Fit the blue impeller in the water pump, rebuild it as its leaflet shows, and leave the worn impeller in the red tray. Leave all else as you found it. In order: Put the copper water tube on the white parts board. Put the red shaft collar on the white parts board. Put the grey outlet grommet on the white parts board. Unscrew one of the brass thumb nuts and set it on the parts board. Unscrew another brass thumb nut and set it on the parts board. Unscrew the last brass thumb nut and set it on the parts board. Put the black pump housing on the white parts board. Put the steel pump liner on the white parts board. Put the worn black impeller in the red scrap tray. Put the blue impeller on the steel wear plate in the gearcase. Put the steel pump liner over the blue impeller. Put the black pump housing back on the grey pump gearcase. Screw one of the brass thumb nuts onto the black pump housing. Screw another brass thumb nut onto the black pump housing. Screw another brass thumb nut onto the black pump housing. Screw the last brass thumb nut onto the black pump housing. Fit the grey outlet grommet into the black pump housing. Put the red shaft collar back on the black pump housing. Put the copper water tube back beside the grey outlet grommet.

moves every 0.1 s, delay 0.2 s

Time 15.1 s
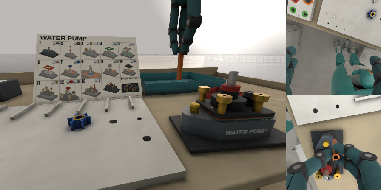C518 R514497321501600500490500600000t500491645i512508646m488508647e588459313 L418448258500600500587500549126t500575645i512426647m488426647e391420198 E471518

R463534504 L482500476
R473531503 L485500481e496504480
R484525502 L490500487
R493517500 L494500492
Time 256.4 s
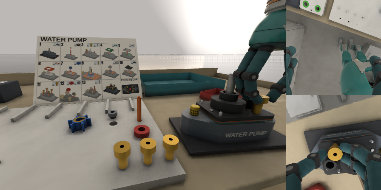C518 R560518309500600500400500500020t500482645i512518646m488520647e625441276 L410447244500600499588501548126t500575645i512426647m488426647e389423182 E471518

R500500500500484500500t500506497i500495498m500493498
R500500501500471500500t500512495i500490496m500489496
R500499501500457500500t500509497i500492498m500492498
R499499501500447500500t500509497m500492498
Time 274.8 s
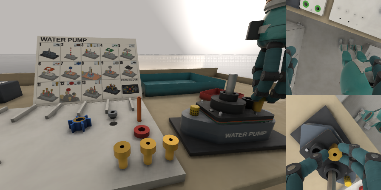C518 R560517309500600500476500403015t500484645i512516646m488516646e625441276 L410447244500600499588501548126t500575645i512426647m488426647e389423182 E471518

R499500500500446500500
R499500500500466500500
R500500500500488500500
Rt500511495i500491497m500490496
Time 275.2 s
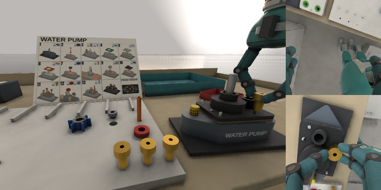C518 R559517309500600500546500411015t500484645i512516646m488516646e625442277 L410447244500600499588501548126t500575645i512426647m488426647e389423181 E471518

Rt500509497i500493498m500492497
hold
R500498500
R500497500t500509496
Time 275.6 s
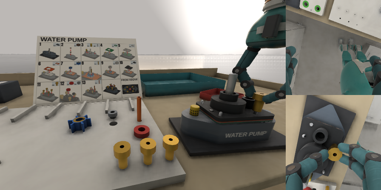C518 R559517309500600500548500412015t500484645i512516646m488516646e625442277 L410447244500600499588501548126t500575645i512426647m488426647e389423181 E471518

hold
hold
Rt500511496i500492497m500491497
Rt500513495i500491497m500489496
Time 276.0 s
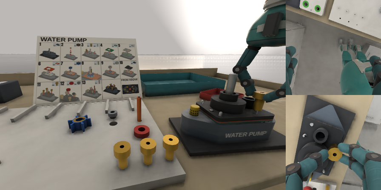C518 R559516309500600500548500412015t500484645i512516646m488516646e625442277 L410447244500600499588501548126t500575645i512426647m488426647e389423181 E471518

R500497500t500514494i500489496m500488495
R500487500
R498476500
R492467498
R483463495500504500500
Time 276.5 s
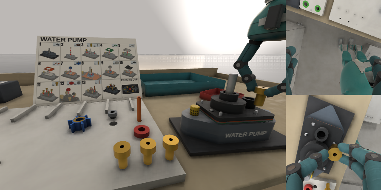C518 R559512309500600500548500412015t500484645i512516646m488516646e625441276 L410447244500600499588501548126t500575645i512426647m488426647e389423181 E471518

R471473492500517500500
R463487489500531500500e478531546
R462496489500539500500e472526545
R466500490500542499500e471519538
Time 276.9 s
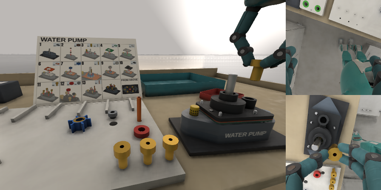C518 R547499305500600500524500403014t500484644i512516646m488516646e620449288 L410448244500600499588501548126t500575645i512426647m488426647e389423182 E471518

R469502490500543500500
R470504491500543500500
R471504492500543500500
R472505492500542500500
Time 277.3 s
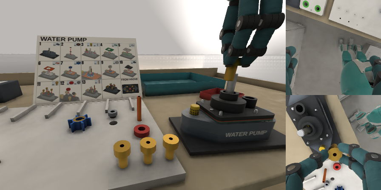C518 R533499301500600500462500408014t500484644i512516646m488516646e606456303 L410447244500600499588501548126t500575645i512426647m488426647e389423182 E471518

R473505491500542500500
R473506491500543500500
R474506492500543501500e472499511
R474506492500542501500
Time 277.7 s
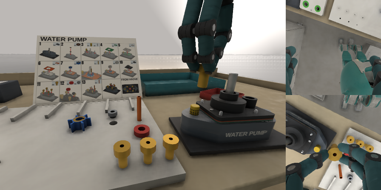C518 R522501297501600500418500442014t500484644i512516646m488516646e596458310 L410447244500600499588501548126t500575645i512426647m488426647e389423182 E471518

R474507492500542500500
R474508491500542500500
R473508492501543500500
R473508492500543500500
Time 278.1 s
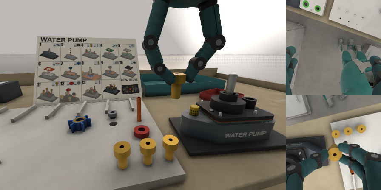C518 R509505293500600500401500511014t500484644i512516646m488516646e580459316 L410448244500600499588501548126t500575645i512426647m488426647e389423182 E471518

R473509491500542500500
R473510491500542500500
R471511491500543500500
R470513491500542500500
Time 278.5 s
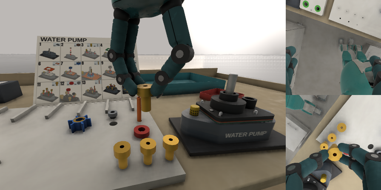C518 R499509290501600500422501562014t500484644i512516646m488516646e569460318 L410447244500600499588501548126t500575645i512426647m488426647e389423182 E471518

R468516490501536500500e466502500
R468521489501529501500
R479527493500517501500
R492531497
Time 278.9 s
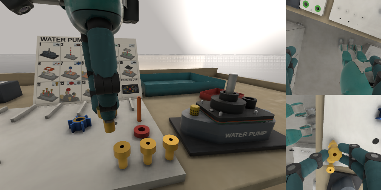C518 R485515286501600500469500595014t500484644i512516646m488516646e554461318 L410447244500600499588501548126t500575645i512426647m488426647e389423182 E471518

R499528499
R501521500
R500511500
hold
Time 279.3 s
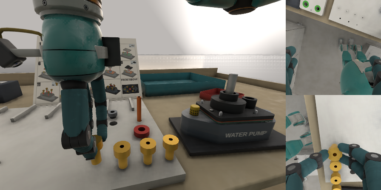C518 R481528284500600499479501598014t500484644i512516646m488516646e548468318 L410447244500600499588501548126t500575645i512426647m488426647e389423182 E471518

hold
hold
R501502500
R501504500
R500504500501501500500
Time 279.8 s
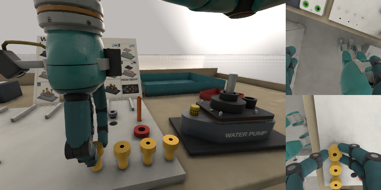C518 R481530284500600500478500598014t500484644i512516646m488516646e548469318 L410447244500600499588501548126t500575645i512426647m488426647e389423182 E471518

R500503500
R500502500500500500500
hold
hold
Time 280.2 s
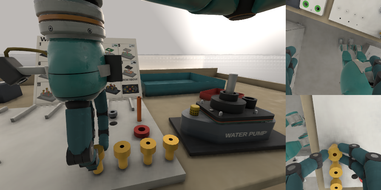C518 R481531284500600500479500598014t500484644i512516646m488516646e548470318 L410447244500600499588501548126t500575645i512426647m488426647e389423181 E471518

Rt500507497i500495498m500494498
R500500500t500501500i500499500m500499500
Rt500499500i500502500m500501500
Rt500498500i500503500m500503500
Rt500497500i500504500m500504500
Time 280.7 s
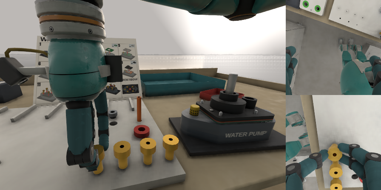C518 R481531285500600500479500598016t500483645i512516646m488516646e548470318 L410447244500600499588501548126t500575645i512426647m488426647e389423182 E471518

Rt500496500i500504500m500504500
hold
hold
Rt500498500i500501500m500501500
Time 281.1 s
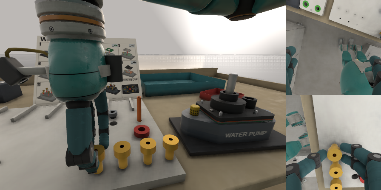C518 R481531285500600500479500598023t500480645i512520646m488520646e548470318 L410447244500600499588501548126t500575645i512426647m488426647e389423182 E471518

Ri500501500m500501500
hold
Rt500499500i500501500
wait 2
R501487501t500491500i500509500m500509500
R505475503t500483500i500517500m500518500
R521470510t500477500i500523500m500523500
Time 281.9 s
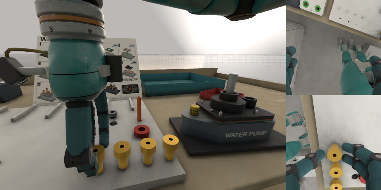C518 R481531284500600500479500598029t500476645i512523646m488522646e548470318 L410447244500600499588501548126t500575645i512426647m488426647e389423182 E471518

R538471517500501499500
R549473522500502499500
R554475524500503500500
R555478525500503499500e567482486
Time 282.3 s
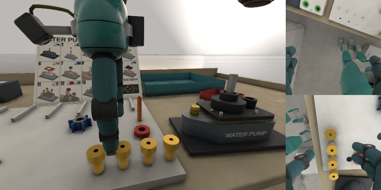C518 R490519289500600500480500598072t500455645i512544647m488544647e559463319 L410447244500600499588500548126t500575645i512426647m488426647e389423182 E471518

R555479525500503499500e564481478
R556480526500503499500e564482471
R556482526500503499500
R556485526499504499500
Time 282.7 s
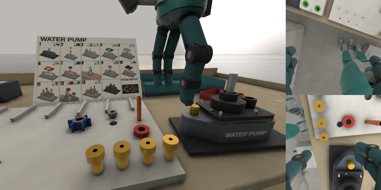C518 R514509300499600500484500599078t500452645i512547646m488547646e588455312 L410447244500600499588500548126t500575645i512426647m488426647e389423182 E471518

R555488525
R547497521500502499500
R534509515
R518522509
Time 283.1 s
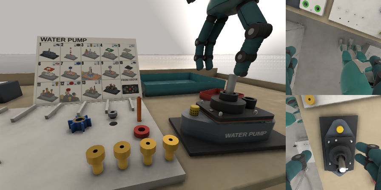C518 R542502312499600500489500599078t500452645i512547646m488547646e616448292 L410447244500600499588500548126t500575645i512426647m488426647e389423181 E471518

R505530503
R500528500
R500521500
R500511500
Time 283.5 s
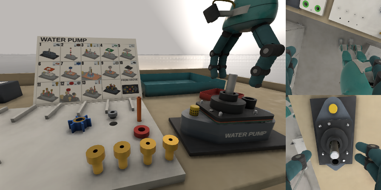C518 R549512316500600499490501599078t500452645i512547646m488547646e619449290 L410448244500600499588501548126t500575645i512426647m488426647e389423182 E471518

hold
hold
hold
R499506500
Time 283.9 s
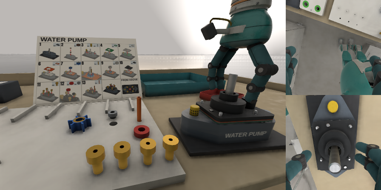C518 R549516316500600500490500599078t500452645i512547646m488547646e618450290 L410447244500600499588501548126t500575645i512426647m488426647e389423181 E471518

R498511499500500501500
R499512499
R500511500
R500511500
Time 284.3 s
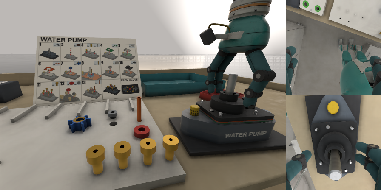C518 R548519315500600500490500599078t500452645i512547646m488547646e618451291 L410448244500600499588501548126t500575645i512426647m488426647e389423181 E471518

R500509500
R500505500
hold
hold
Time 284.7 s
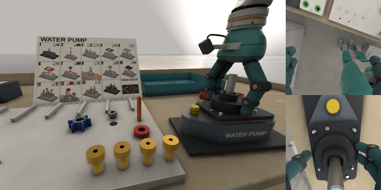C518 R548524316500600500490500599078t500452645i512547646m488547646e618452291 L410447244500600499588501548126t500575645i512426647m488426647e389423181 E471518

hold
Rt500510500i500491500m500491500
Rt500513500i500488500m500488500
Rt500512500i500488500m500488500
Rt500501500i500499500m500499500
Rt500510498i500493499m500492499
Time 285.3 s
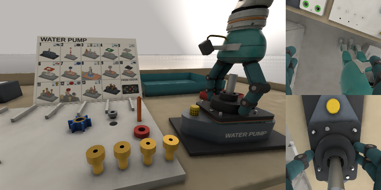C518 R548524315500600500490500599065t500459645i512541646m488541647e618452291 L410447244500600499588501548126t500575645i512426647m488426647e389423181 E471518

Rt500521496i500485498m500484498
R500500500t500525494i500480497m500480497
Rt500528492i500476495m500476495
Rm500475495
hold
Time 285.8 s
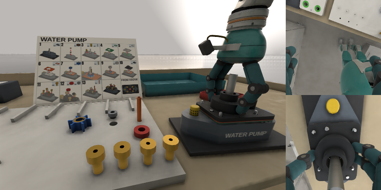C518 R548524316500600500490500599060t500462645i512539646m488540647e618452291 L410447244500600499588501548126t500575645i512426647m488426647e389423181 E471518

hold
hold
R500494500
R500488500
R500484500
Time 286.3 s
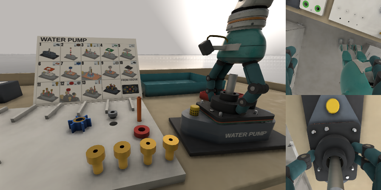C518 R548524316500600500490500599059t500463645i512539646m488539647e618452291 L410447244500600499588501548126t500575645i512426647m488426647e389423181 E471518

R500481500
R500471501
R499463501
R498458500
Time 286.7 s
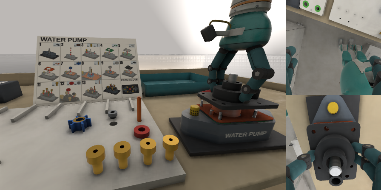C518 R548516315499600500490500599059t500462645i512539646m488539647e619450290 L410447244500600499588501548126t500575645i512426647m488426647e389423181 E471518

R493459498500500499500
R473472493e480499522
R452488488
R441501485500499500500
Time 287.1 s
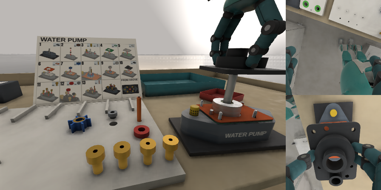C518 R545498315500600500490500599059t500462645i512539646m488539647e618448290 L410447244500600499588501548126t500575645i512426647m488426647e389423181 E471518

R438510483500498500500
R438511483500497500500e440509535
R439513483
R440515483500498501500
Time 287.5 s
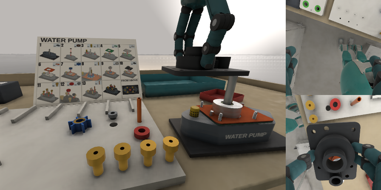C518 R516501307500600500487500599059t500462645i512539646m488539647e590453311 L410448244500600499588501548126t500575645i512426647m488426647e389424181 E471518

R440516483501497501500
R440519483500497501500
R440520484500497501500
R441521484
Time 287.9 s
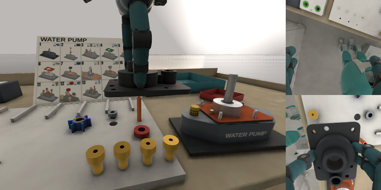C518 R489508299500600500483500599059t500462645i512539646m488539647e561458318 L410447244500600499588501548126t500575645i512426647m488426647e389423181 E471518

R442522484500498501500e441510492
R444524485500498501500
R450526487500498501500
R467529491
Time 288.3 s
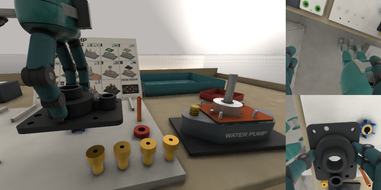C518 R464518292501600500480500598059t500462645i512539646m488539647e535463315 L410447244500600499588501548126t500575645i512426647m488426647e389423181 E471518

R484531496
R495527500
R500520501
R501510500
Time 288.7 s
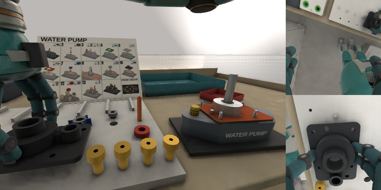C518 R454529289500600500479500598059t500462645i512539646m488539647e526469312 L410447244500600499588501548126t500575645i512426647m488426647e389423182 E471518

hold
R500500500
hold
hold
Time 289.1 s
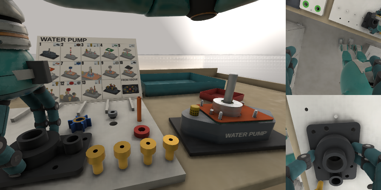C518 R454533289500600500479500598059t500462645i512539646m488539647e526472312 L410447244500600499588501548126t500575645i512426647m488426647e389423181 E471518

hold
R500500500501500498500
R501502500501500497500
R500504499
R500504500
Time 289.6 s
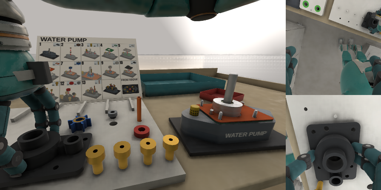C518 R454533289501600500479500598059t500462645i512539646m488539647e526472311 L410447244500600499588501548126t500575645i512426647m488426647e389423181 E471518

hold
hold
Rt500514498i500488499m500488499
Rt500499500i500499500m500499500
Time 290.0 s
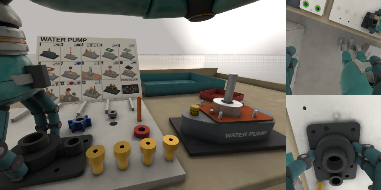C518 R454535289502600501479500598061t500461645i512539646m488540647e525473311 L410447244500600499588501548126t500575645i512426647m488426647e389423181 E471518

R500500500t500499500i500501500m500501500
Rt500498500i500503500m500503500
Rt500497500i500504500m500504500
Rt500492500i500508500m500508500
Rt500492500i500506500m500505500
R500499500
Rt500498500
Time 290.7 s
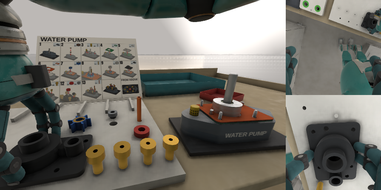C518 R454535289502600501479500598074t500455645i512545647m488546647e525473311 L410447244500600499588501548126t500575645i512426647m488426647e389423182 E471518

hold
R500493500t500504500i500498500m500498500
R500482500t500513500i500491500m500491500
R511475504t500503500i500497500m500498500e511483505
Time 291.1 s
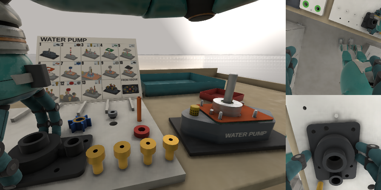C518 R454534289502600501479500598078t500452645i512547646m488547647e525472311 L410447244500600499588501548126t500575645i512426647m488426647e389423181 E471518

R532475509t500513499i500489499m500489499e531482513
R550479514500501500500t500497500i500501500m500501500
R559484516
R561487517499502500500
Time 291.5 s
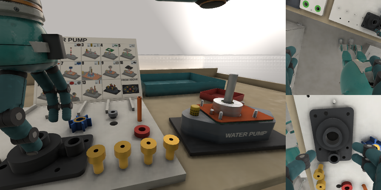C518 R464524292502600501479499598059t500463645i512539646m488539646e531466314 L410448244500600499588500548126t500575645i512426647m488426647e389423182 E471518

R561490516499503500500
R562492517
R563493517500502499500e568489492
R563493517500503499500e568487485
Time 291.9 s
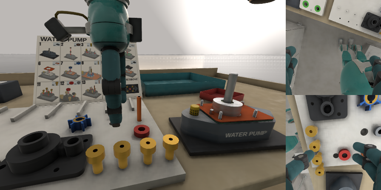C518 R494518300501600501483500599069t500457645i512543647m488543647e566462319 L410447244500600499588500548126t500575645i512426647m488426647e389423182 E471518

R562493517500503500500e567487478
R562496517499503500500
R562497517499503500500
R559498516
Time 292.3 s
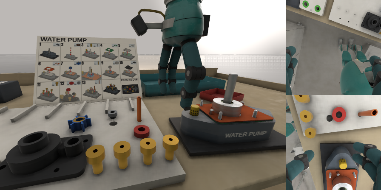C518 R518516307500600501487499599069t500457645i512543646m488543647e590458312 L410448244500600499588500548126t500575645i512426647m488426647e389423181 E471518

R553501514500502499500
R541503511
R527506508
R514506505
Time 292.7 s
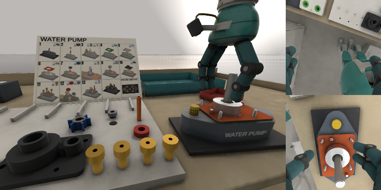C518 R543515314500600500490500600069t500457645i512543646m488543647e613452296 L410447244500600499588500548126t500575645i512426647m488426647e389423182 E471518

R505503502
hold
hold
R500506499
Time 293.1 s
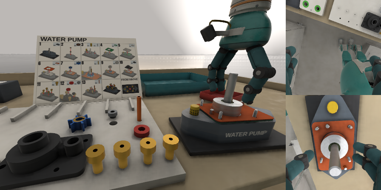C518 R548517316500600500490500600069t500457645i512543646m488543647e618450290 L410447244500600499588501548126t500575645i512426647m488426647e389423182 E471518

R500512499
R500513500
R500512500
R500511500
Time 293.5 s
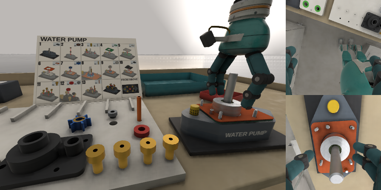C518 R548521315500600500490500600069t500457645i512543646m488543647e618451291 L410447244500600499588501548126t500575645i512426647m488426647e389423182 E471518

R500509500
R500505500
hold
hold
